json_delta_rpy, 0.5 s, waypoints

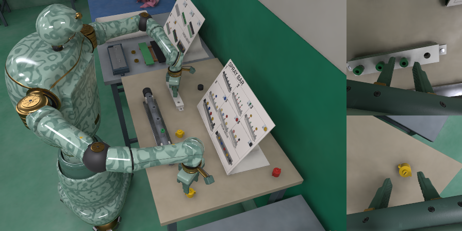R 630 -308 75, 0 0 -100, -46 -89 0, 52. L 501 233 47, 0 1 -100, 0 -100 -1, 36. Base. Camera 668 -858 1023, -12 68 -72, 99 14 -3

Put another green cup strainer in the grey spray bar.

{"right": {"position": {"x": -0.3, "y": 0.4, "z": -0.7}, "rotation": {"roll": -0.2, "pitch": 0.1, "yaw": -0.5}}, "left": {"position": {"x": -0.2, "y": 0.7, "z": -6.5}, "rotation": {"roll": 0.1, "pitch": 0.1, "yaw": -0.1}, "grip": 0.12}, "base": {"forward": 0.2, "left": 0.0, "turn_left": 0.0}}
